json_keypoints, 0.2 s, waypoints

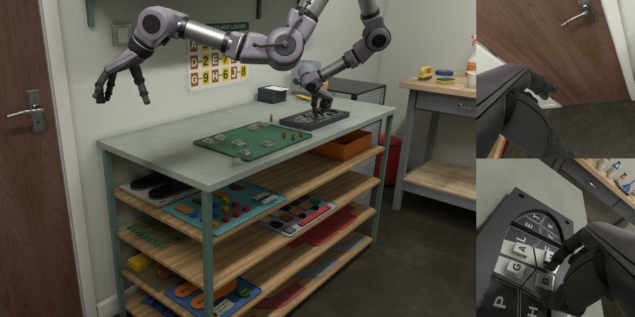R 97 -495 891, -1 -3 -100, -69 -72 3, 16, tips 14 25 125, 22 67 126, 5 45 63, -12 43 56, -28 41 51. L 593 425 1133, 0 0 -100, -100 0 0, 96, tips 15 12 123, 26 -105 124, 5 -106 125, -16 -106 122, -40 -102 103. Base. Camera 73 1468 1389, 19 -92 -35, -98 -20 1
{"right": {"points": [98.9, -491.2, 1011.4, 109.9, -482.1, 890.8, 84.7, -508.5, 892.1], "thumb": [14.2, 24.9, 124.6], "index": [22.3, 67.3, 125.8], "middle": [5.0, 45.4, 62.6], "ring": [-11.8, 42.8, 55.5], "little": [-27.8, 40.6, 50.6]}, "left": {"points": [592.5, 424.7, 1252.8, 534.5, 424.7, 1132.8, 650.5, 424.7, 1132.8], "thumb": [15.0, 12.0, 123.1], "index": [25.9, -105.4, 124.4], "middle": [5.0, -106.2, 125.3], "ring": [-16.1, -106.3, 121.7], "little": [-39.7, -102.0, 103.2]}, "base": [0.0, 0.0, 0.000]}

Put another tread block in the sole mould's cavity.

{"right": {"points": [98.8, -490.9, 1041.4, 109.1, -482.7, 920.8, 85.4, -507.9, 922.1], "thumb": [14.4, 25.2, 124.6], "index": [22.0, 67.6, 125.8], "middle": [5.0, 44.4, 70.1], "ring": [-11.7, 40.1, 63.9], "little": [-27.7, 39.1, 56.3]}, "left": {"points": [592.5, 424.6, 1252.9, 534.5, 424.7, 1132.9, 650.5, 424.6, 1132.8], "thumb": [15.0, 11.9, 123.1]}, "base": [-0.1, 0.0, 0.000]}
